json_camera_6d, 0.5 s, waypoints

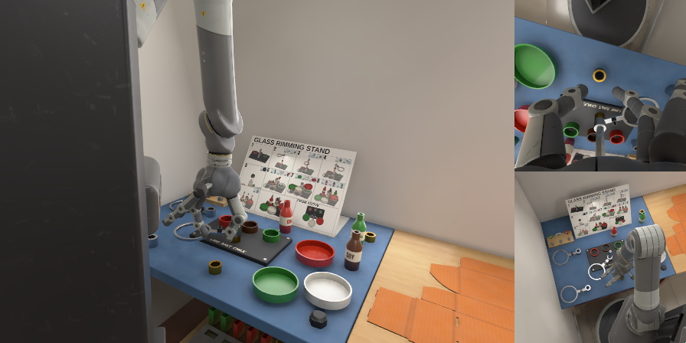R -105 152 812, -8 97 24, -94 -15 31, 42, tips 0 -34 176, 30 124 157, 0 32 178, -30 125 156. Base. Camera 499, 5 -96 -29
{"arm": {"position": [-0.105, 0.152, 0.812], "rotation": [-0.332, 0.207, -0.920, -0.940, -0.151, 0.305], "gripper": 0.042, "thumb": [0.000, -0.034, 0.176], "index": [0.030, 0.124, 0.157], "middle": [0.000, 0.032, 0.178], "ring": [-0.030, 0.125, 0.156]}, "base": [0.000, 0.000, 0.000]}

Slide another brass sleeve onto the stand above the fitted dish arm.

{"arm": {"position": [-0.109, 0.230, 0.834], "rotation": [-0.284, 0.088, -0.955, -0.954, -0.126, 0.273], "gripper": 0.042, "thumb": [0.000, -0.034, 0.176], "index": [0.030, 0.124, 0.156], "middle": [0.000, 0.032, 0.178], "ring": [-0.030, 0.125, 0.156]}, "base": [0.000, 0.000, 0.000]}
